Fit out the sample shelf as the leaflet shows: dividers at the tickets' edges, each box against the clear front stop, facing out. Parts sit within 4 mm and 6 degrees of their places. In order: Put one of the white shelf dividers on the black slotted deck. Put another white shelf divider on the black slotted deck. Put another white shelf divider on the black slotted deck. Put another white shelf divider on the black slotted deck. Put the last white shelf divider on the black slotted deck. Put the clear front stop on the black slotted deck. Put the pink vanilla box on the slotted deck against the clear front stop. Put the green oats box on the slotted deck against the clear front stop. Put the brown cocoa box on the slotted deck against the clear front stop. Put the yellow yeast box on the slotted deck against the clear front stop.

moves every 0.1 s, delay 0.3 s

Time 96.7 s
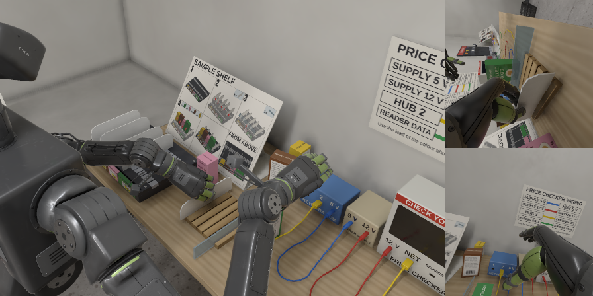C537 R543655429518573566575446539096t515488623i521606624m504606625r487607622l472604602e498663319 L489703466551569551433495574001t515462625i524445625m506446626r490460566l479461560e380682485

Lt502483494i498504497m500506497l501500497
Lt502485494r500500497
Lt501486495i499506498m499507497r500500497l501499498
L499492500i499506498l501500498
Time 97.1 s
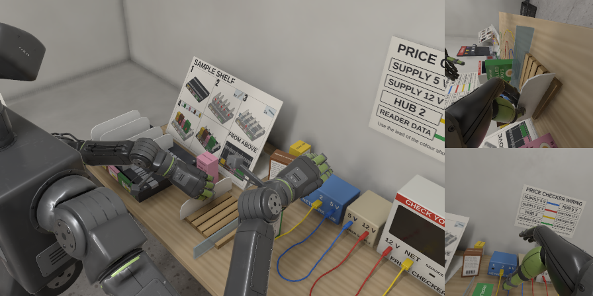C537 R543655429518573566575446539096t515488623i521606624m504606625r487607622l472604602e498663319 L489703466551569551433495574000t515460624i523446625m506447625r490460564l478461558e380682485

L499483500t501487495r500500497l500500498
L499469499r500500497l500500498
L498457500
L497452501r500499497l500499498
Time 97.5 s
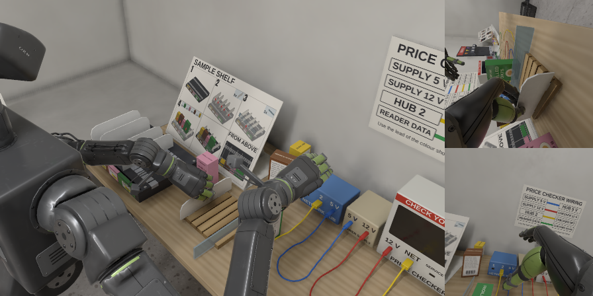C537 R543655429518573566575446539096t515488623i521606624m504606625r487607622l472604602e498663319 L489701467551569551433495574000t515460624i524446625m506447625r490460561l479460555e380681485

L493454505e511483510
L484466513499500500500
L474478521498501499500r500499499l500499498
L466488528498501498500
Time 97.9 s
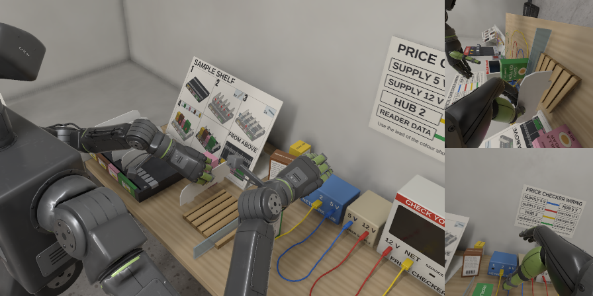C537 R543655429518573566575446539096t515488623i521606624m504606625r487607622l472604602e498663319 L488683467552569551433495574000t515460624i524446625m506447625r490460558l478460553e385674490

L461494533498501498500
L460496534498501498500r500499499
L461497533498501497500
L465502530498501498500
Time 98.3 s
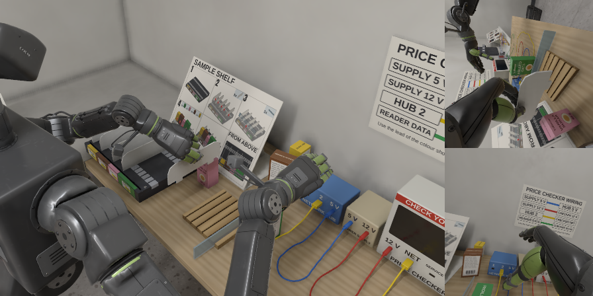C537 R543655429518573566575446539096t515488623i521606624m504606625r487607622l472604602e498663319 L476675477553569548434498575000t515460624i524446625m506447625r490459557l478458551e370671497

L469508527498501498500
L479520518499501499500
L488532509
L495533503500500500500
